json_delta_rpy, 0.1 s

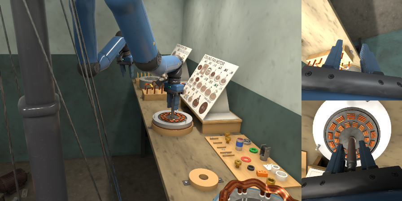R 478 143 107, 0 0 -100, -26 97 0, 32. L 345 460 214, 19 18 -97, -67 74 1, 40. Base. Camera -80 -847 515, 38 87 -32, 92 -40 2

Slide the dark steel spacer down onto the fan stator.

{"right": {"position": {"x": -8.5, "y": -4.1, "z": 4.6}, "grip": 0.35}}
